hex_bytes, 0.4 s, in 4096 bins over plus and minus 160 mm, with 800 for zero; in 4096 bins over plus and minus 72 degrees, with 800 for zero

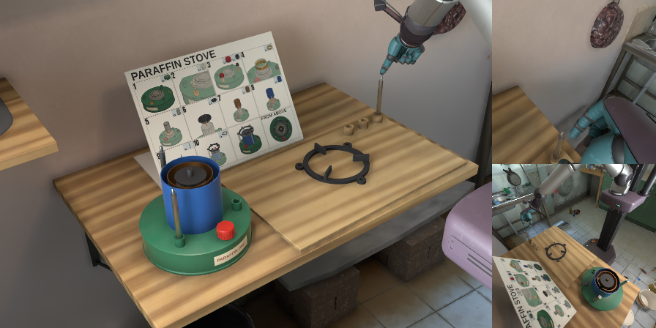R 336 670 1430, -37 91 20, 48 1 87, 17, tips 15 25 124, 15 69 125, 6 44 74, -10 41 66, -21 39 60. Base. Camera 868, -2 56 83, 100 4 0

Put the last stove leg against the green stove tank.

7A48F18FD7E480083BD37800800800800800800800800800800800800800800800800800800
